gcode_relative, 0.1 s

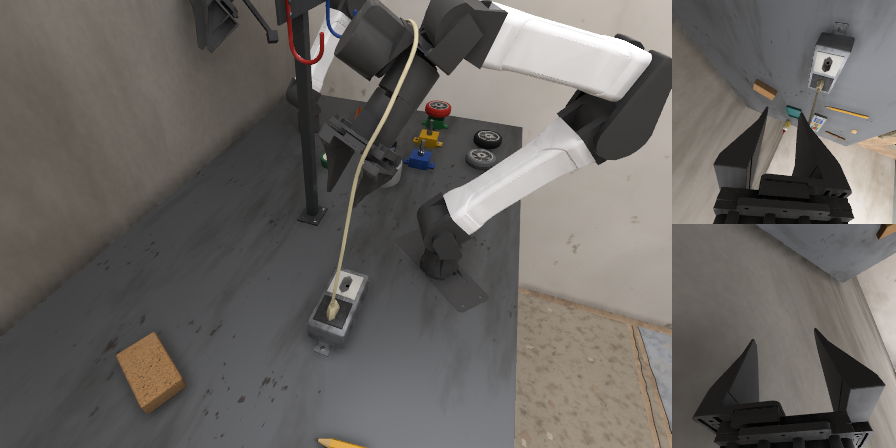R 304 -244 284, 80 18 -57, -9 98 18, 75. L 233 240 194, 64 6 -76, -42 86 -29, 40. Camera 430 602 516, -33 -65 -68, -89 46 0

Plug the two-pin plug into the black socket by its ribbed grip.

T2 G91 G1 X-6.4 Y-3.8 Z20.1 A-2.2 B-2.2 C-3.1 S39.9
